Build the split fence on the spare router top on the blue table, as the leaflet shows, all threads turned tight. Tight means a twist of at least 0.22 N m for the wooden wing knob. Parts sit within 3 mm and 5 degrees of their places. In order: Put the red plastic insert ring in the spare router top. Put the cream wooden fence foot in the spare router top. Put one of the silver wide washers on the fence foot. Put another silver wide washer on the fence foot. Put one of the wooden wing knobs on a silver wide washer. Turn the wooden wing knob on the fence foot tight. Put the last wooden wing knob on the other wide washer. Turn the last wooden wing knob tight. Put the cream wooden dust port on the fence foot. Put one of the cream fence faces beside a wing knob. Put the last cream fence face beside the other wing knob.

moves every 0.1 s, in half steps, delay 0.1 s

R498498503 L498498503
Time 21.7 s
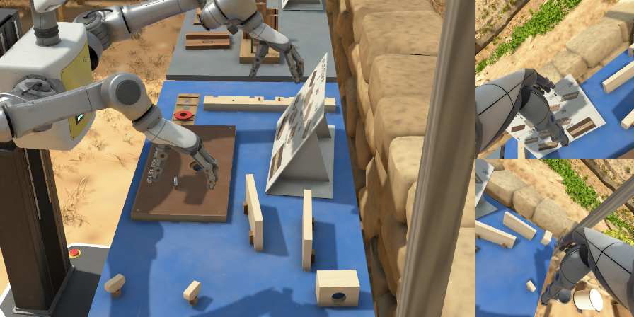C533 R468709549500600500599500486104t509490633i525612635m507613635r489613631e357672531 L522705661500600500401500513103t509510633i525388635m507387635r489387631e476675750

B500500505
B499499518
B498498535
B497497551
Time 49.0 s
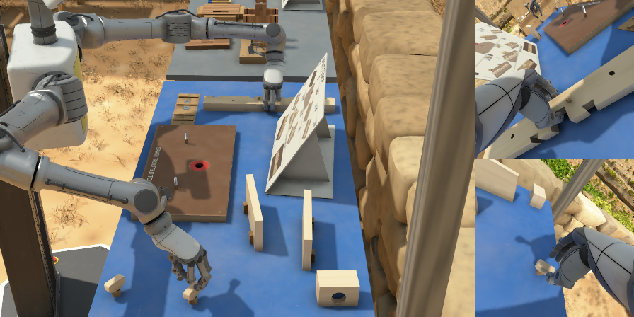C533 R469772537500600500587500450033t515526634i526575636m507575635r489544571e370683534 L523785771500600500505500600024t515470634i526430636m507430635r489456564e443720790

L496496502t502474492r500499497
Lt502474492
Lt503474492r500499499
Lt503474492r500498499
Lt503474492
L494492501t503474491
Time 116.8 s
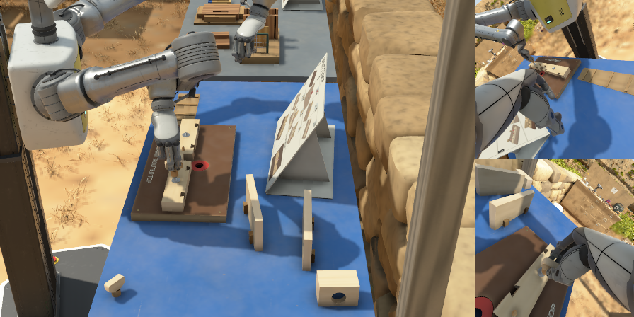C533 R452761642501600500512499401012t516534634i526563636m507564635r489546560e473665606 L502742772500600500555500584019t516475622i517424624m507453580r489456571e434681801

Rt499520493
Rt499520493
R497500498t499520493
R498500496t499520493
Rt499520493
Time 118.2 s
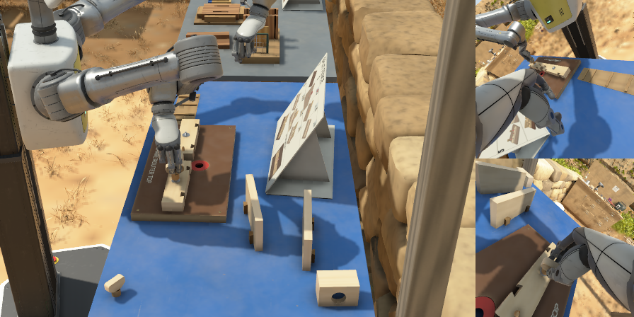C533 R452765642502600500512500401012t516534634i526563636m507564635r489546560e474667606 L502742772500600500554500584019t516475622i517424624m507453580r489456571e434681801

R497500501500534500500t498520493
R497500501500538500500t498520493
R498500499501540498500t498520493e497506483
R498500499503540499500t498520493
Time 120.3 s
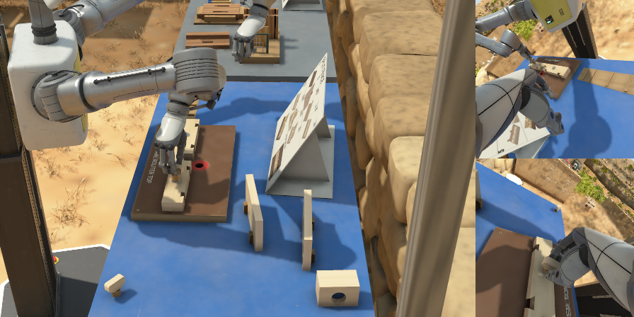C533 R453765643502600500456501410025t515529634i526570636m507571636r489546562e473671599 L502742772500600500555500584019t516475622i517424624m507453580r489456571e434681801

R512500479t498489500i500511500m500510500r500499506
R513500470501498503500t499492500m500506501
R507500461t499496500r500499503
R498498454500498500500t500499500i500501500e481494460
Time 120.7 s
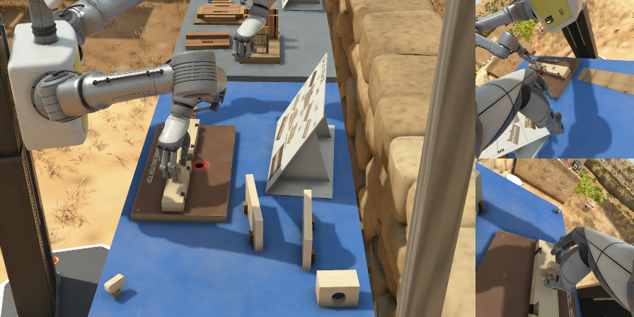C533 R455765640500600500457500410053t513516634i526585635m507585635r489544570e472671595 L502742772500600500554500584019t516475622i517424624m507453580r489456571e434681801

R483498454500498500500t500501500r500500501e481492465
R467498460500496500500
R457498475t501504500
R449498493t501504500
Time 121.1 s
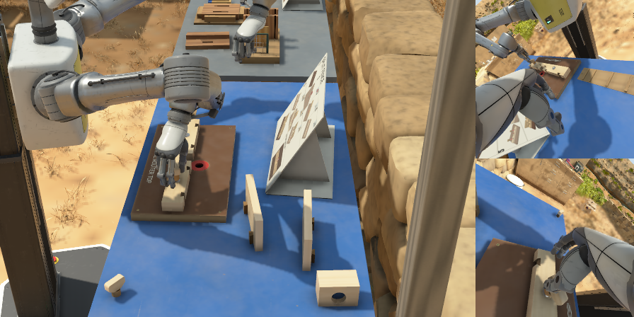C533 R453765631500600500458500409057t512513634i526586635m507586635r489544571e467670586 L502742772500600500554500584019t516475622i517424624m507453580r489456571e434681801

R452498513499496502500t501504500
R466500532
R484500545t500498500
R501500547500498500500t499496500
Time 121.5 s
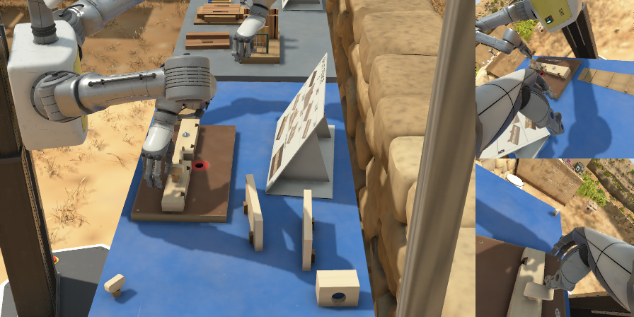C533 R444765632500600500460500408049t514520634i526586635m507586635r489544571e469671590 L502742771500600500554500584019t516475622i517424624m507453580r489456571e434681801

R519500540500496500500t499494500
R532500527t499493500
R542500510500498500500e500496507
R543500491500498500500t499496500
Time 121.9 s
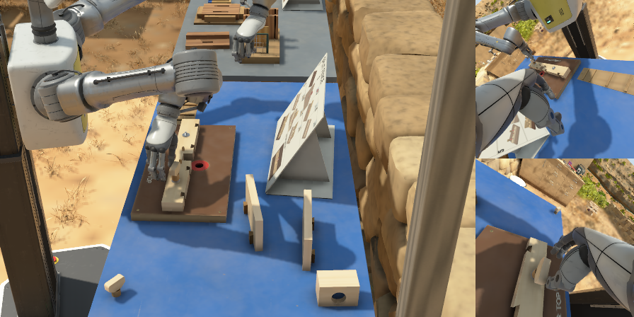C533 R448765640500600499462499408053t513517634i526586635m507586635r489544571e473671598 L502742772500600500555500584019t516475622i517424624m507453580r489456571e434681801

R534500475501498498500
R523500463501498498500t500500501
R506498456500498500500t500502501
R488498455498498499500t501504500
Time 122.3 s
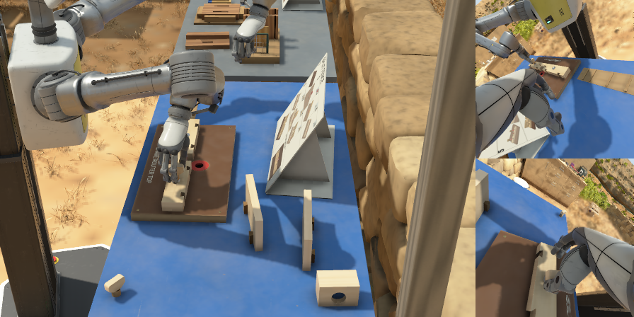C533 R455765636500600500463500407059t512510634i526586635m507586635r489544571e470670593 L502742772500600500554500584019t516475622i517424624m507453580r489456571e434681801

R472500463498496499500t501506500
R459500479t501508500
R453498497500498500500t501507500
R454498514500498500500t501505500
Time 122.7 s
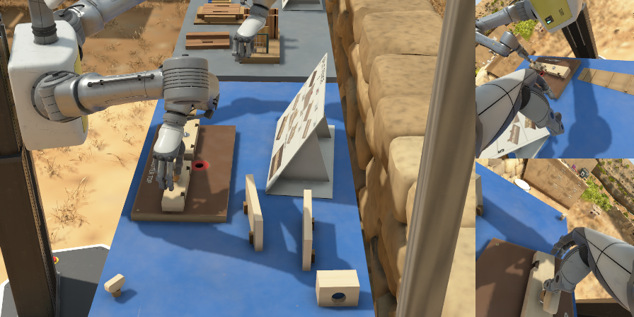C533 R451765629500600500465500406056t512514634i526586635m507586635r489544571e467670586 L502742772500600500554500584019t516475622i517424624m507453580r489456571e434681801

R464500531500496500500
R480500542t500498500e524502556
R500500546499496502500t499496500
R518500541t499494500
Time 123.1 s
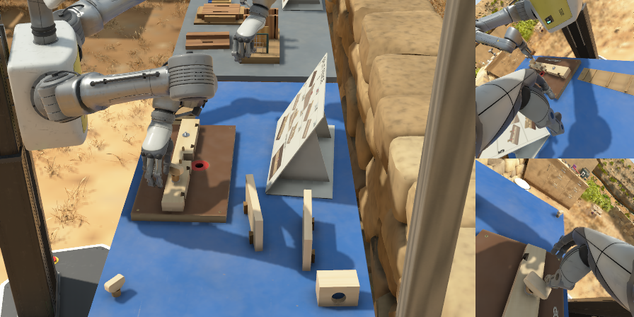C533 R444765634500600500466500406048t514521634i526586635m507586635r489544571e471671593 L502742771500600500554500584019t516475622i517424624m507453580r489456571e434681801

R531500529500498500500t499493500
R542500512t499494500
R543500494503498499500t499496500
R539498476501496498500
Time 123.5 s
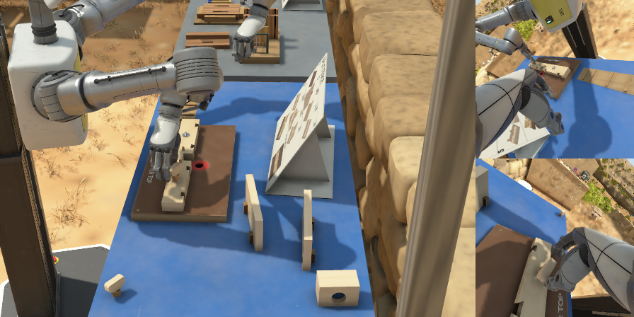C533 R450766640500600499468499405055t513515634i526586635m507586635r489544571e473671599 L502742772500600500555500584019t516475622i517424624m507453580r489456571e434681801

R523498463
R508500457500498500500
R489500456500498500500t501503499
R473500462t501505499
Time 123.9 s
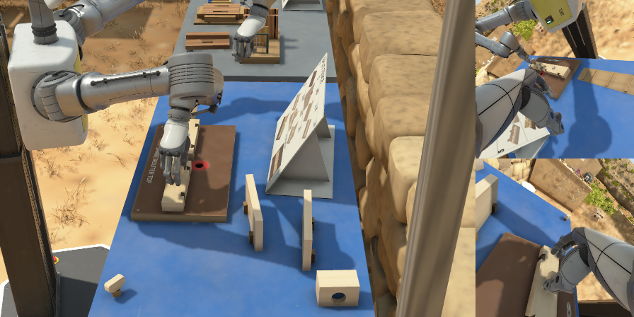C533 R456766634500600500470500404059t512511634i526586635m507586635r489544571e470671591 L502742772500600500554500584019t516475622i517424624m507453580r489456571e434681801

R461498475498498499500t501506500e494496488
R453498494t501506500e505496511
R455498512500496500500t501504500
R462500530t500501500
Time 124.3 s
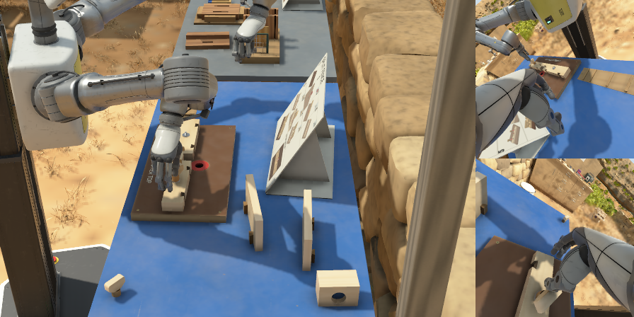C533 R450766629500600500471500404053t513517634i526586635m507586635r489544571e468670587 L502742771500600500554500584019t516475622i517424624m507453580r489456571e434681801

R479500541499496502500t500498500
R496500548499496502500t499496501
R516500543t499495501
R532500532500498500500t499494501
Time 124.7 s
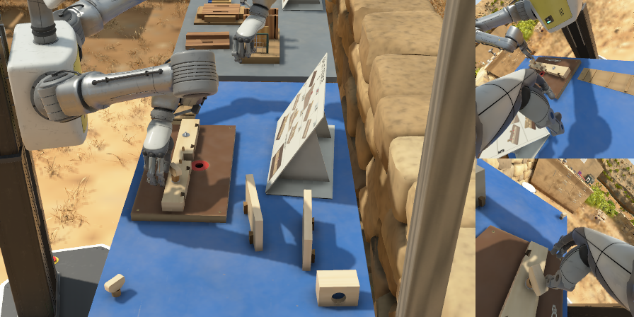C533 R445766636500600499474499403049t514521633i526586635m507586635r489544571e472671597 L502742772500600500555500584019t516475622i517424624m507453580r489456571e434681800

R540500513t499495500
R542500495501498498500
R538500477501496498500t500498500
R527498465e483490464
